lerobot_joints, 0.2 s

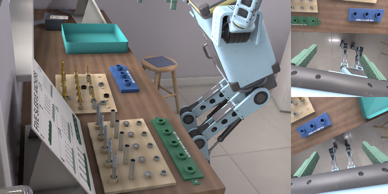R joints 140 19 -70 90 -71 115 -101, 460 -73 360, 0 0 -100, 0 -100 0, 110. L joints 25 137 40 108 144 -96 41, 367 276 419, 0 0 -100, 0 -100 0, 110. Torso joints 345. Base. Camera 602 1548 689, -12 -87 -47, -99 9 9
{"right_j1.pos": 139.5, "right_j2.pos": 19.1, "right_j3.pos": -69.5, "right_j4.pos": 90.5, "right_j5.pos": -71.0, "right_j6.pos": 115.2, "right_j7.pos": -101.2, "right_grip.pos": 100, "left_j1.pos": 24.8, "left_j2.pos": 137.5, "left_j3.pos": 39.7, "left_j4.pos": 107.6, "left_j5.pos": 143.6, "left_j6.pos": -95.9, "left_j7.pos": 41.1, "left_grip.pos": 100, "t1.pos": 345.4, "forward.pos": 0.0, "left.pos": 0.0, "turn_left.pos": 0.0}

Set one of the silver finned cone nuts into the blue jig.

{"right_j1.pos": 139.6, "right_j2.pos": 18.9, "right_j3.pos": -69.6, "right_j4.pos": 90.3, "right_j5.pos": -71.0, "right_j6.pos": 115.2, "right_j7.pos": -101.2, "right_grip.pos": 100, "left_j1.pos": 24.8, "left_j2.pos": 137.3, "left_j3.pos": 39.6, "left_j4.pos": 107.6, "left_j5.pos": 143.5, "left_j6.pos": -96.0, "left_j7.pos": 41.0, "left_grip.pos": 100, "t1.pos": 345.4, "forward.pos": 2.6, "left.pos": 9.1, "turn_left.pos": 0.5}
